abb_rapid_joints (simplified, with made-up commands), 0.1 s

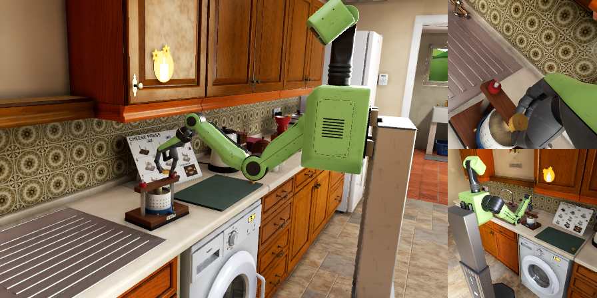R joints 42 -7 85 -90 -5, 660 -84 205, -1 3 -100, 99 16 -1, 24, tips 15 28 124, 24 68 125, 6 67 125, -10 43 56. Torso joints 922. Base. Camera -39 1105 605, 36 -91 -22, -93 -37 4
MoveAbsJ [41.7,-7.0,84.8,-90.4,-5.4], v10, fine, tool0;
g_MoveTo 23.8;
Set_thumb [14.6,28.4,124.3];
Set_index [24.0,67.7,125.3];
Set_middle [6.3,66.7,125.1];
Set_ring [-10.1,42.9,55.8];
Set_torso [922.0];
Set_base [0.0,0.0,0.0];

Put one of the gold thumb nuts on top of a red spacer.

MoveAbsJ [49.1,-9.8,72.7,-85.7,-8.6], v500, fine, tool0;
g_MoveTo 8.9;
Set_thumb [16.0,45.1,119.3];
Set_index [22.7,58.9,123.2];
Set_middle [6.3,58.9,122.5];
Set_ring [-10.1,43.0,55.7];
